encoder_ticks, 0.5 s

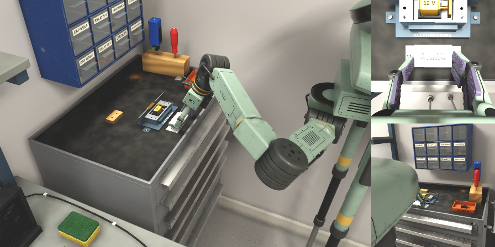R joints -77 102 67 125 85 83 -47, 677 65 26, 42 -4 -91, -9 -100 0, 72. Torso joints 619. Base. Camera 347 948 734, 27 -74 -61, -94 -34 0
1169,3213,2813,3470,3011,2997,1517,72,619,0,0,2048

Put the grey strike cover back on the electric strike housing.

1169,3213,2814,3470,3011,2997,1517,62,619,0,0,2048
